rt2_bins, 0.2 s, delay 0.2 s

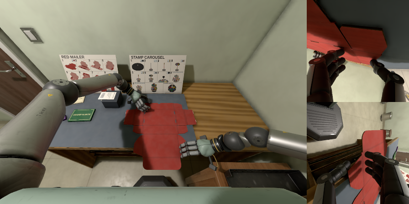R 295 -172 18, -1 74 -67, 1 67 74, 36, tips 0 -28 145, 23 26 146, 0 26 146, -23 26 146. L 615 38 35, -27 -75 -61, 96 -18 -20, 62, tips 0 40 145, 23 -41 146, 0 -40 147, -23 -40 147. Base. Head 0 48. Camera 131 -2 610, 67 0 -74, 0 -100 0

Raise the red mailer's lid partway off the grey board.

0 136 132 138 128 128 128 184 128 128 128 128 128 128 128 128 128 128 128 128 128 128 128 128 128 128 123 128 129 128 128 128 128 128 128 128 128 128 128 128 128 128 128 128
